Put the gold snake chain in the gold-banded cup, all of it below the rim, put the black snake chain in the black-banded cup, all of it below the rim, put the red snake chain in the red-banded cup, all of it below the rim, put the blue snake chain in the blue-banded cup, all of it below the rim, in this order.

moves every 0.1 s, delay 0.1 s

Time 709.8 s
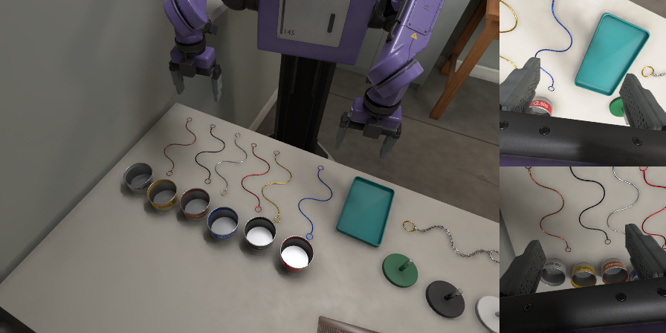C553 R471638408500600500596500472094e484544481 L570643364500600500596500472094e603551432

hold
B500500503
B500500511
B500500524
L502500500 B500500537
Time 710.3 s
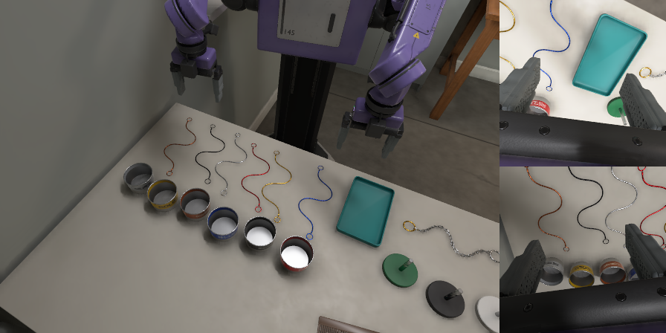C553 R473638405500600500597500474094e485544479 L573643365500600500597500474094e605551433

R502500499 B500500548
B500500558
B500500566
R501499500 L501500500 B500500573
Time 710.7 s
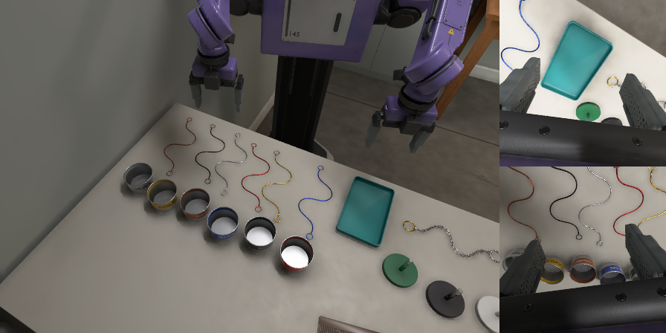C553 R490638393500600500599500490094e490544467 L595643369500600500599500490094e616551441

R501499500 B500500578
L501500501 B500500583
L501500501 B500500584
R501500500 B500500584
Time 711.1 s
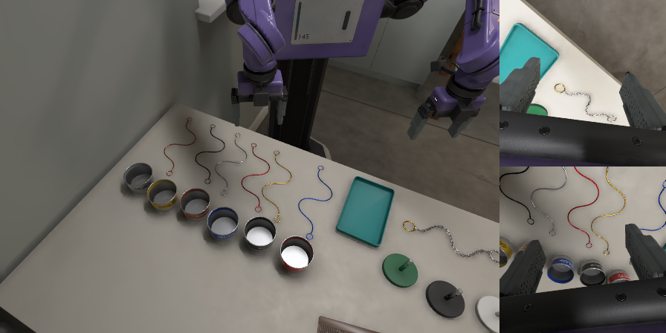C553 R517638380500600500599500512094e500544452 L625644380500600500599500513094e628551455

B500500581
B500500578
B500500572
B500500564
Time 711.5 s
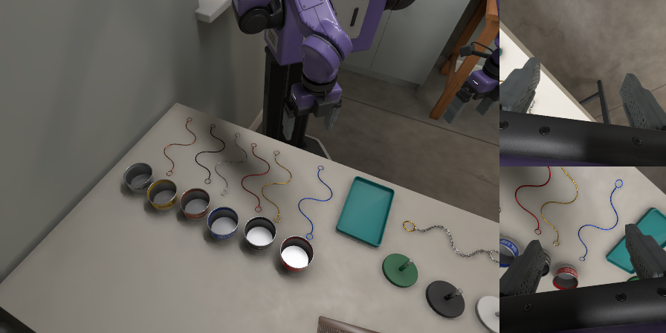C553 R545638374500600500594500534094e512544440 L650643398500600500594500534094e637551472

B500500555
R498500500 B500500545
L499499499 B500500534
R498500500 B500500521
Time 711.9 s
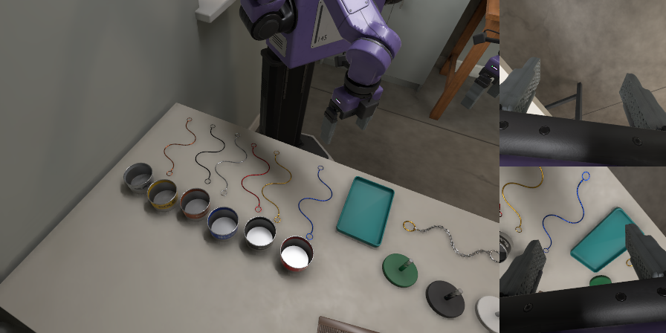C553 R563638373500600500589500546094e521544435 L664643411500600500589500546094e641551482

R498500500 L498500499
R498500500 L498500499
L498500499
hold
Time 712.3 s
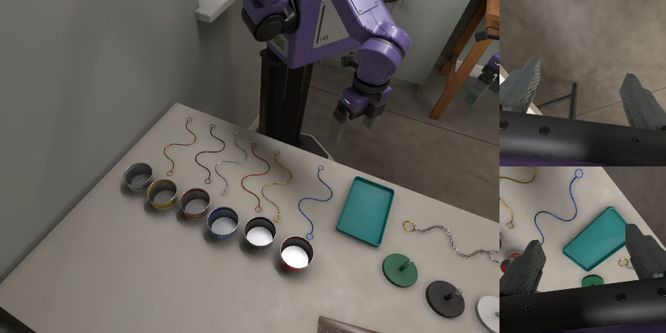C553 R564638373500600500588500548094e522544434 L665643412500600500588500548094e641551484

hold
hold
R496505500500497500497
R490511499500494500488
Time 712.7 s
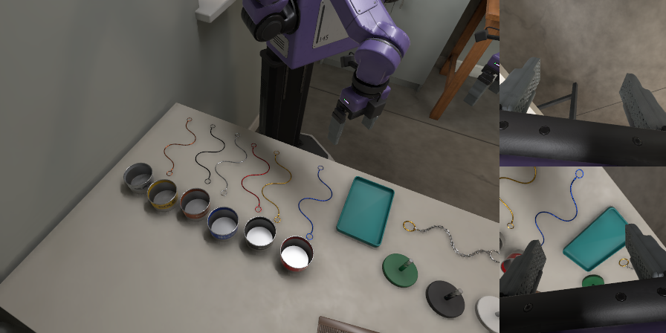C553 R564638373500600500588500548091e522544434 L665643412500600500588500548094e641551483

R480523499500489500500
R471533498500483500490
R464541498500479500500
R460545498500476500490
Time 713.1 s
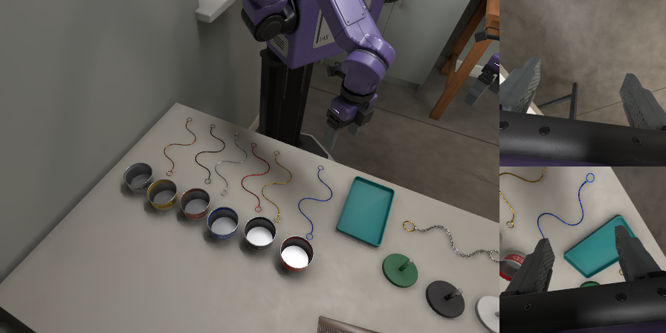C553 R556646372500600500580500560072e517545430 L665643412500600500588500548094e641551483

R458548498500475500500
R458549498500475500490
R458549498500475500500
R458549499500475500490
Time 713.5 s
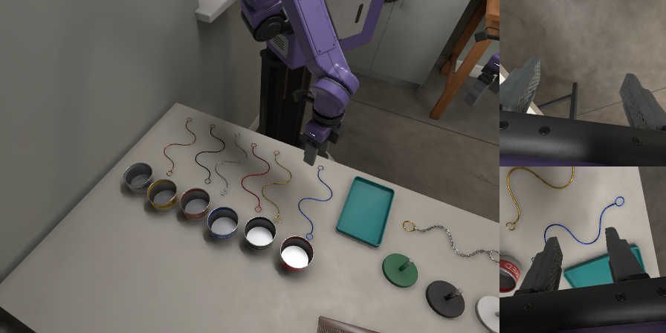C553 R544661372500600501561499579052e510549422 L665643412500600500588500548094e641551483

R457548498499475500500
R458548498499475500492
R460545499499477500500
R465540499500479500500
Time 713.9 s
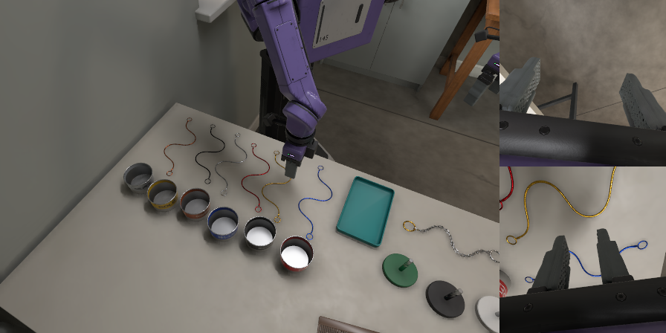C553 R531676371500600500538499593034e502556414 L665643412500600500588500548094e641551483

R473531499500484500500
R481521499500489501500
R489512500499493501500
R495505500499497501497
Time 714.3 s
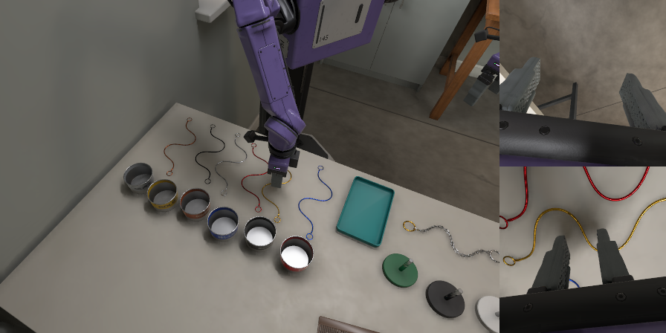C553 R523685371500600501523499597034e498560410 L664643412500600500588500548094e641551483

R498502500499499500497
R500500500
R500500500500500500500
hold
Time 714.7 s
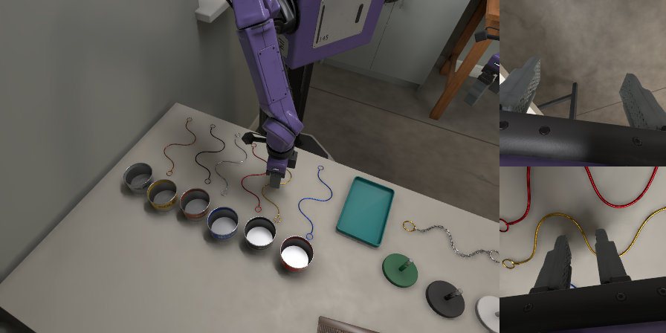C553 R523685371500600500522500597031e498560410 L664643412500600500588500548094e641551483

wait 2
R500501500
R501503501
R502505501
R503507501500499500500
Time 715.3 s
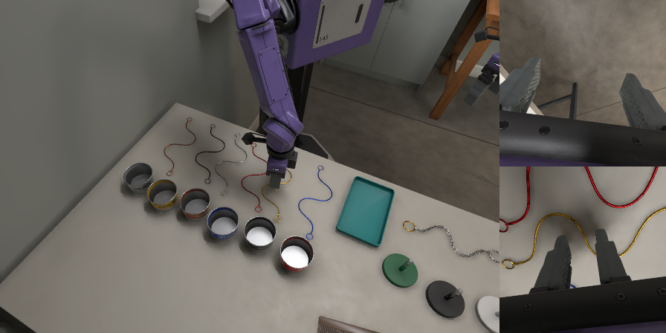C553 R523686371500600500522500597031e499561409 L664643412500600500588500548094e641551483

R503507501
R503507501
R503505500
R502505500
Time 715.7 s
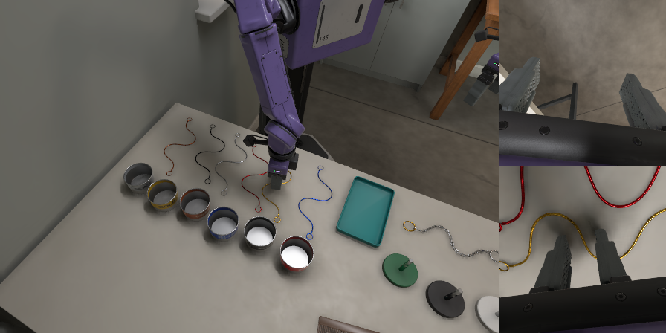C553 R524688371500600500521500598031e500562408 L665643412500600500588500548094e641551483

R501505500
R500505500
R500505500
R500505500
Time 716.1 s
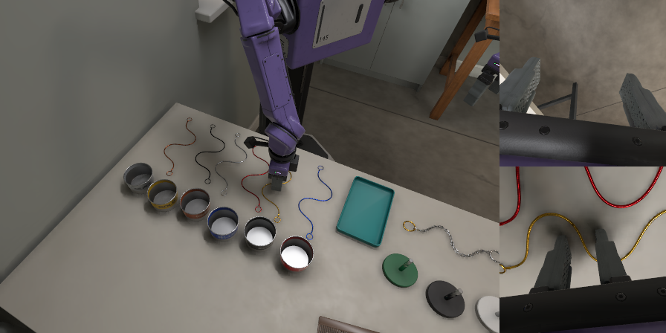C553 R524690371500600500521500598031e501563407 L665643412500600500588500548094e641551483

R500505500
R500506500
R500500500
hold
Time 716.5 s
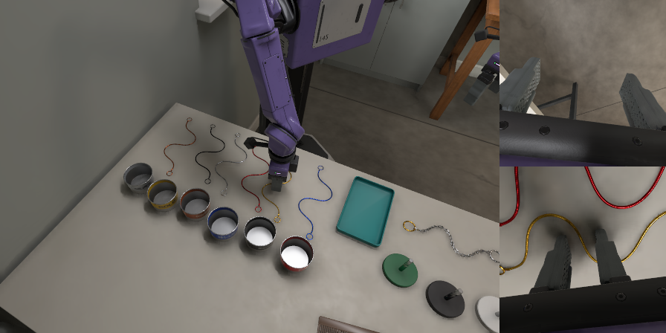C553 R524690371500600500521500598031e501563406 L665643412500600500588500548094e641551483

hold
hold
hold
hold
R500500500500500500469
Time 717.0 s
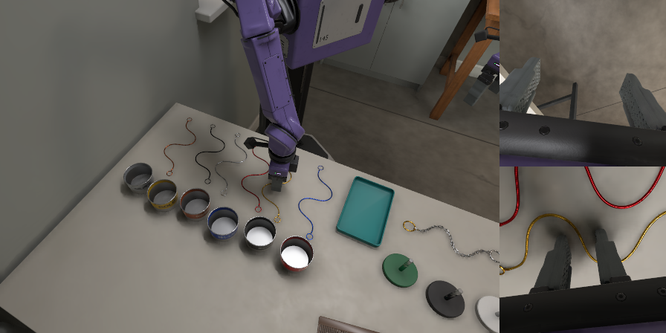C553 R524690371500600500521500598031e501563407 L665643412500600500588500548094e641551483

hold
hold
hold
hold
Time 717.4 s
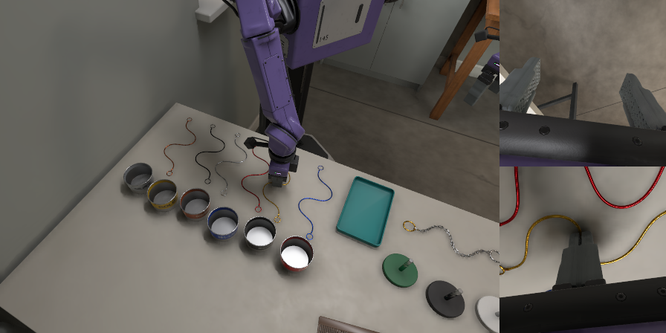C553 R524690371500600500521500598001e501563407 L665643412500600500588500548094e641551483

hold
R500490500
R500478500
R500458500
R500441501
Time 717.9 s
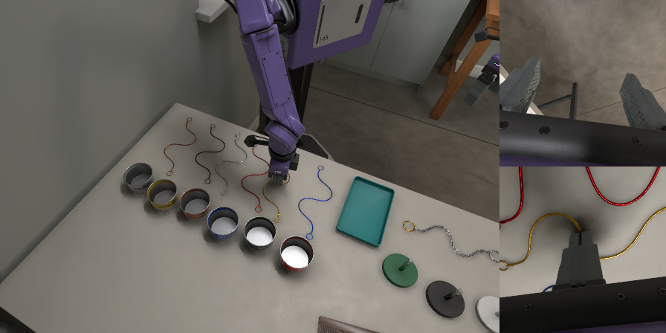C553 R524685371500600500522500598001e499560410 L665643412500600500588500548094e641551483

R500429501
R500425501e484472549
R499434502e511470547
R499447501e539470541
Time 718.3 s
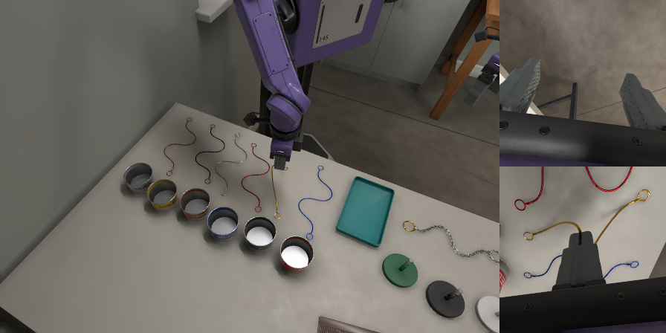C553 R524663371500600499521501598001e495551425 L664643412500600500588500548094e641551483

R500463500e549476532
R502475499e543484522
R502483499e532491515
R500486499e526494512
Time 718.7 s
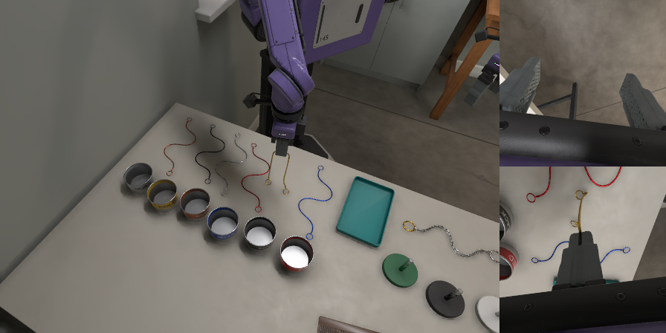C553 R525653371500600500521500598001e508544433 L665643412500600500588500548094e641551483

R498487499e523495511
R496484499e525496513
R490474499e535496519
R483462497e542497523
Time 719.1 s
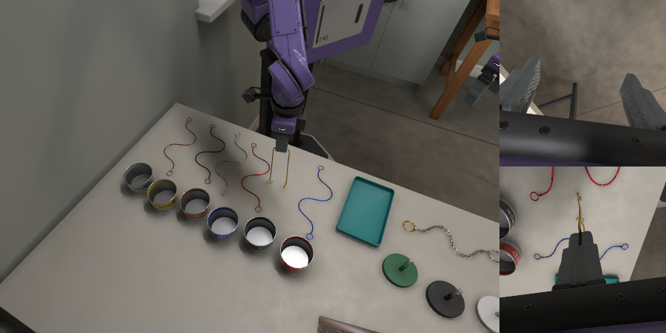C553 R523648371500600500522500598001e516543437 L664643412500600500588500548094e641551483

R474455495e537498522
R465455493e526500515
R454466491e518502502
R444478489e514505488
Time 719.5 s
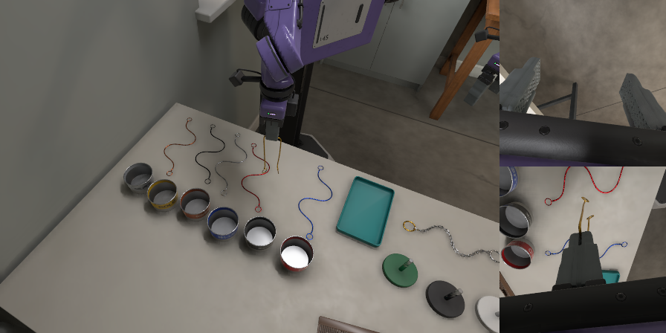C553 R514635369500600500521500598001e525542443 L665643412500600500588500548094e641551483

R437490488e511508476
R433496487e508511468
R431499487e503514463
R430499487e490513463
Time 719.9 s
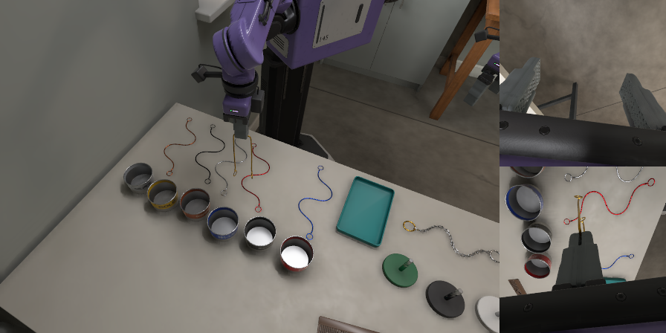C553 R494633365501600500521500598001e528545435 L665643412500600500588500548094e641551483

R429500487e476510466
R429500487e464509470
R429501488e458509473
R431501488e456511475
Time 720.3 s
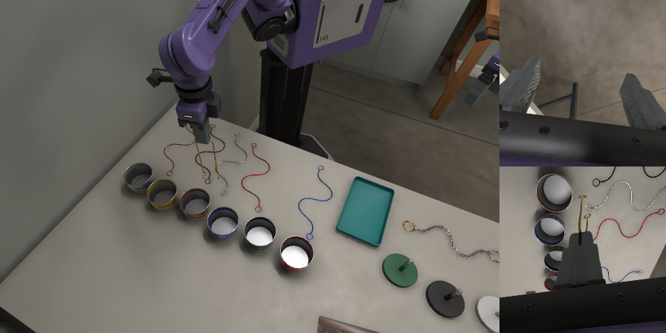C553 R473632361501600500521500598001e519548425 L665643412500600500588500548094e641551483

R436501489e458512478
R443501490e461513481
R452501491e467513485
R461501493
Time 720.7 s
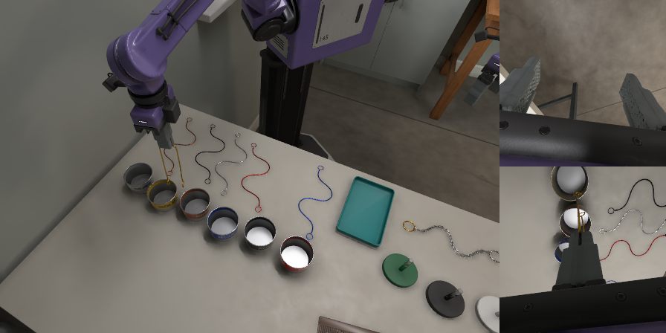C553 R454632358501600500521500598001e506552418 L664643412500600500588500548094e641551483

R472501495
R481501497
R489500498
hold
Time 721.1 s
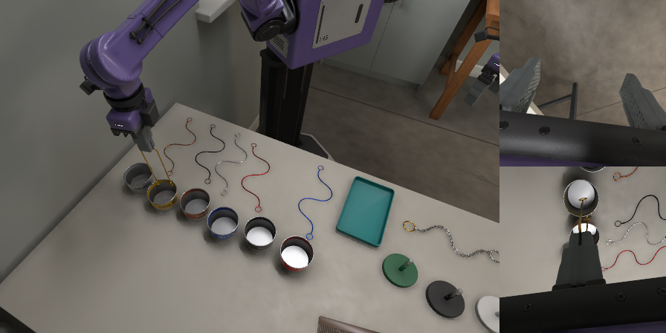C553 R446633357500600500521500598001e501554416 L664643412500600500588500548094e641551483

hold
hold
hold
hold
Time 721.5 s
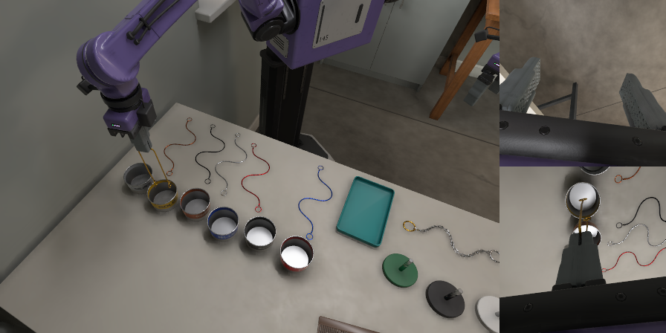C553 R446633357500600500521500598001e500555416 L665643412500600500588500548094e641551483

hold
hold
hold
hold
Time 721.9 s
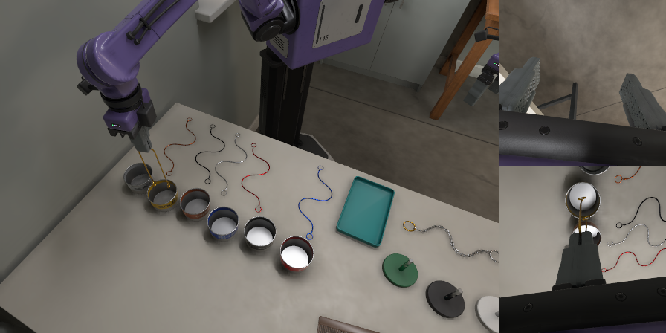C553 R446633357500600500521500598001e501555416 L665643412500600500588500548094e641551483

R500506500
R500513500
R500527501
R500540500
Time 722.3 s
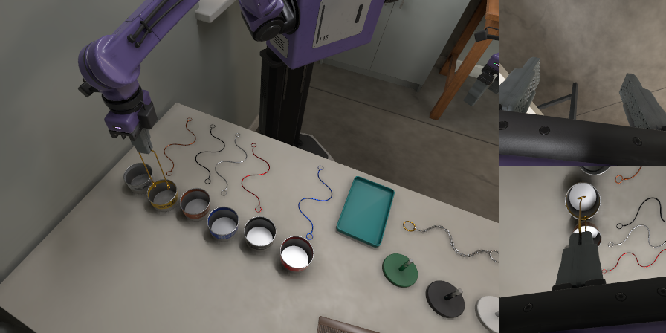C553 R446636357500600500522500598001e500555415 L665643412500600500588500548094e641551483

R500552500e495514484
R500560500e494518481
R500564501e492521479
R500565501e490523480
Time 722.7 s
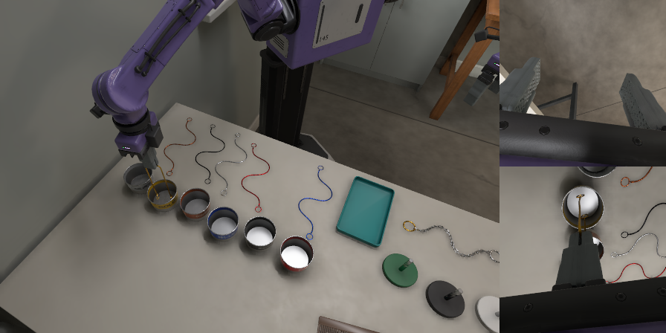C553 R446653356500600500522500598001e498560410 L665643412500600500588500548094e641551483

R500565501e488525480
R500564501e487527480
R500558500e487526482
R500550500e489524485
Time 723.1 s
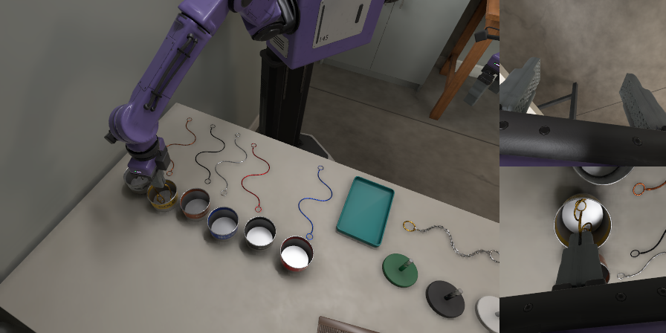C553 R446673357500600501521499598001e494568404 L664643412500600500588500548094e641551483

R500538500
R500526500
R500514500
hold
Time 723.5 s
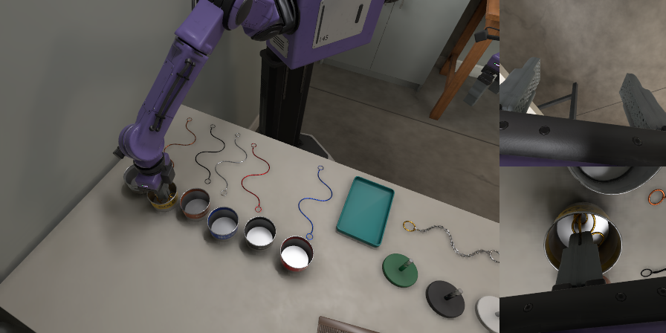C553 R446683357500600500521500598001e492573401 L664643412500600500588500548094e641551483

R500502500
hold
hold
R500500501500500500517
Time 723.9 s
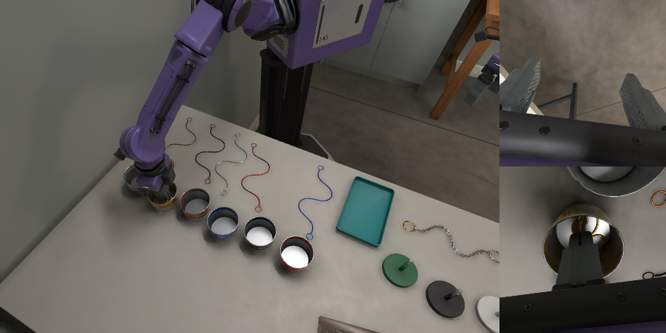C553 R446683357500600500521500598001e492574401 L665643412500600500588500548094e641551483

hold
hold
hold
hold
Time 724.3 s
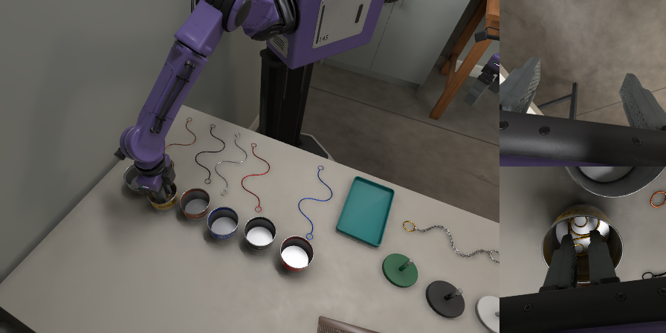C553 R446684357500600500522500598018e492574401 L665643412500600500588500548094e641551483

hold
R500490500
R501479500
R503466504
R506459510
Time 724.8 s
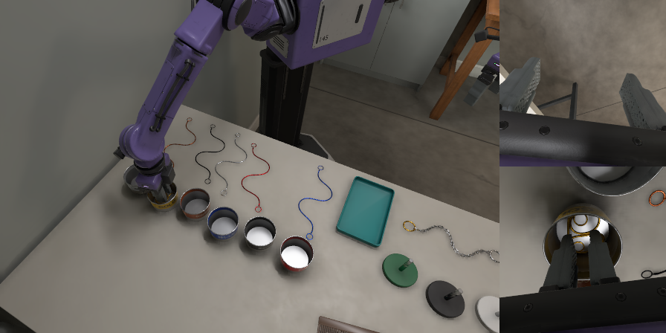C553 R446680357500600500522500598018e493571402 L664643412500600500588500548094e641551483

R513463521
R519471532500500500514e522468522
R526483544e525468525
R531492552e526469527
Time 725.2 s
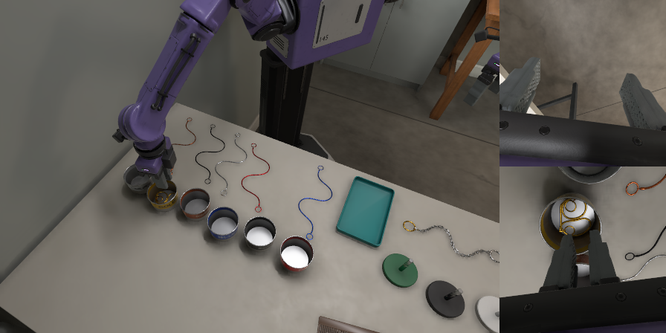C553 R450669363500600500521500598033e499561409 L665643412500600500588500548094e641551483

R535498558e524471529
R537502561e522473530
R537511562e517478527
R536520561
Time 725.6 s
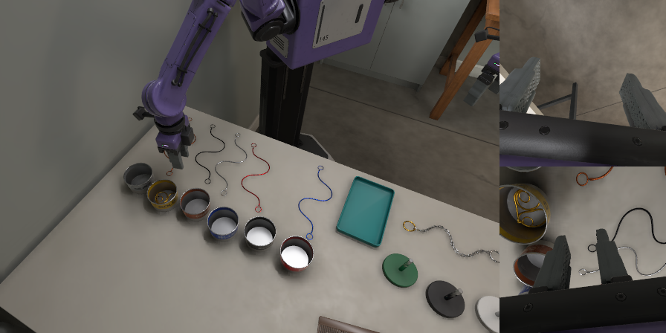C553 R460668380500600499522501598032e506552418 L665643412500600500588500548094e641551483

R533531555
R529537547
R522534536
R515526525
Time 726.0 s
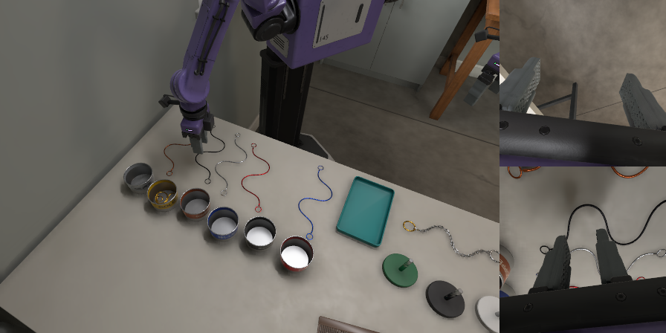C553 R471678397500600499522501598032e504550422 L665643412500600500588500548094e641551483

R509515515
hold
hold
hold
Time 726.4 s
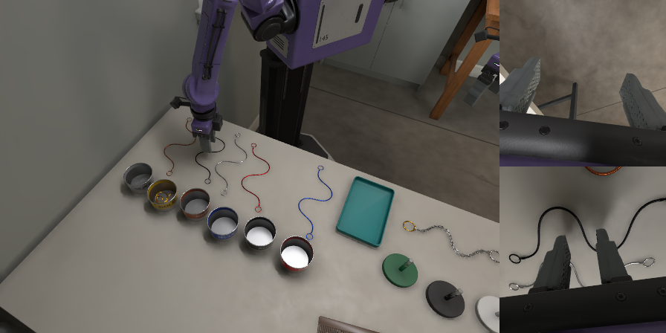C553 R474683401500600500521500598032e501551421 L664643412500600500588500548094e641551483

hold
R500506500500501500500
R500512499
R501517499
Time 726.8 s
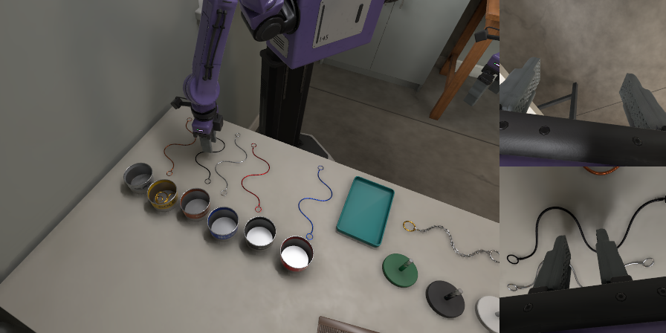C553 R474684401500600500522500598032e500552421 L665643412500600500588500548094e641551483

R501517499
R500514499500501500500
R500510499
R500507500
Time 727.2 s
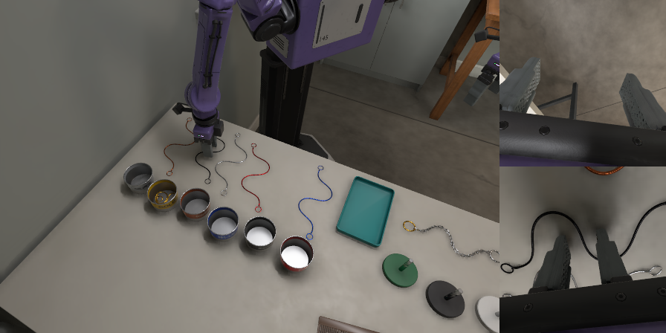C553 R474689401500600500523500597032e496555418 L664643412500600500588500548094e641551483

R500504500500500500500
hold
R500501500
hold
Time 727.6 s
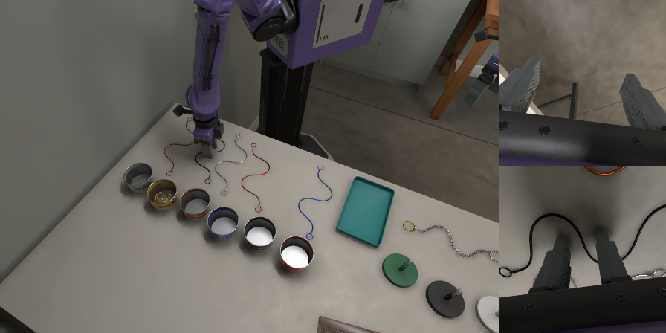C553 R474690401500600500523500597032e495555417 L664643412500600500588500548094e641551483

R500500500500500500468
hold
hold
hold
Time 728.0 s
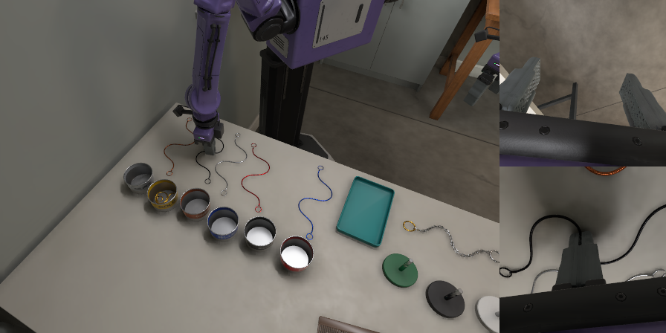C553 R474690401500600500523500597001e495555417 L665643412500600500588500548094e641551483

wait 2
R500490501
R500478501
R500458500e538477523
R501441500e552472534
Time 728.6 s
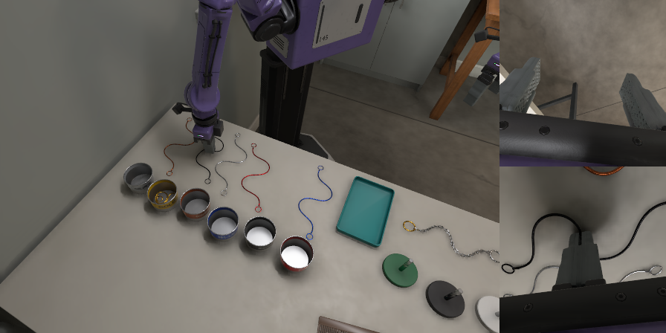C553 R474685401500600500523500597001e499552420 L664643412500600500588500548094e641551483

R501429500e565474539
R501425501e571482538
R500434501e566491529
R501447500e555499519
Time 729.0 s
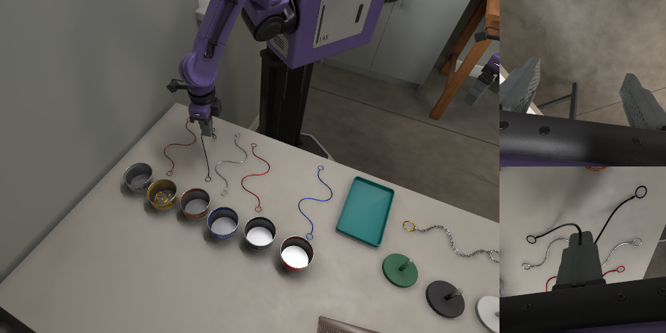C553 R474663401500600500523500597001e520545432 L665643412500600500588500548094e641551483

R501463500e538503510
R500475499e526504505
R500483499
R500486499
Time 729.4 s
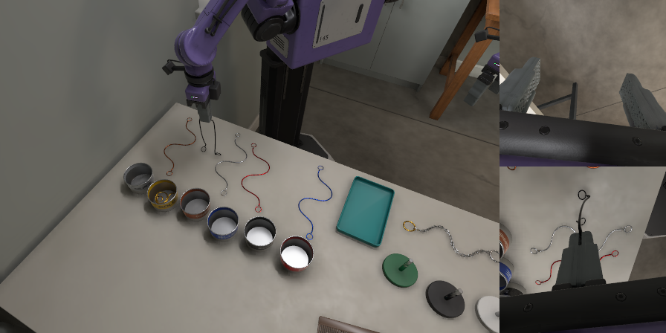C553 R474653401500600500523500597001e530546435 L665643412500600500588500548094e641551483

R501487499
R502485497
R505474491
R508463484e517501513
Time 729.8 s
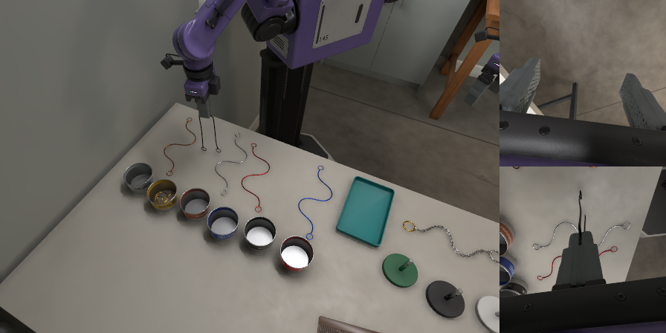C553 R474648400500600500523500597001e533546437 L664643412500600500588500548094e641551483

R513455475e519502512
R517456467e516503507
R523466457e511505498
R526478448e507507488
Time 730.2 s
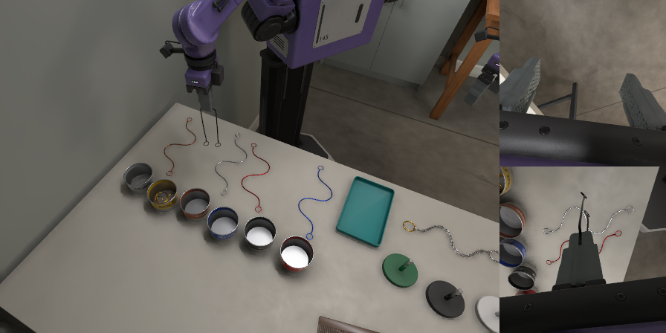C553 R479635391500600500523500597001e538546440 L665643412500600500588500548094e641551483

R530490442e504509480
R532496438
R533500436
R534500435
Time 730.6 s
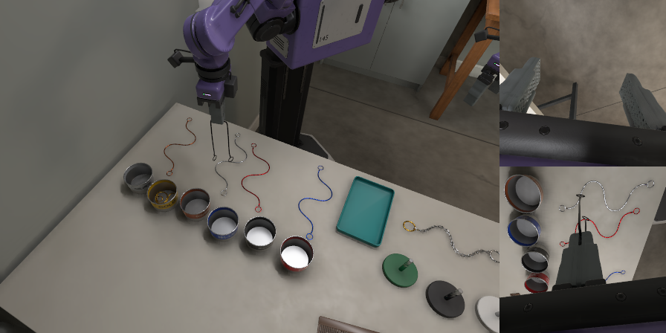C553 R488632373500600501523499597001e539549433 L665643412500600500588500548094e641551483

R534501435
R534501435
R534501436
R533501437e494521464
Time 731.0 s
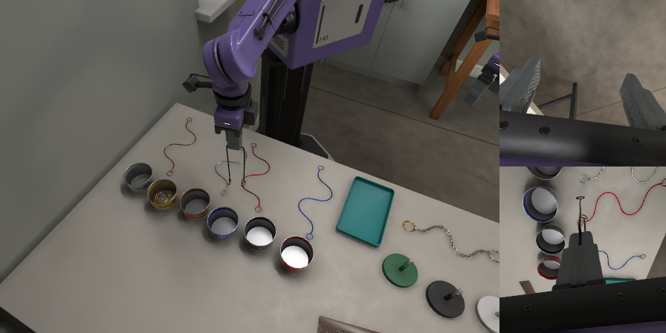C553 R498632353500600501523499597001e537554423 L665643412500600500588500548094e641551483

R531501441e495522465
R527501446e495523467
R523501455
R518501464
